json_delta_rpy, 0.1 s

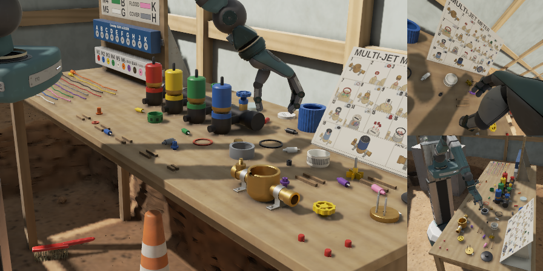R 692 47 174, -1 0 -100, 100 4 -1, 57, tips 15 11 124, 24 83 125, 7 82 125. Base. Camera 628 -1164 504, -8 94 -32, 100 9 1

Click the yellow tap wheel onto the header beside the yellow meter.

{"arm": {"position": {"x": 12.3, "y": -24.2, "z": -1.7}, "rotation": {"roll": 0.0, "pitch": 0.0, "yaw": -2.0}}}
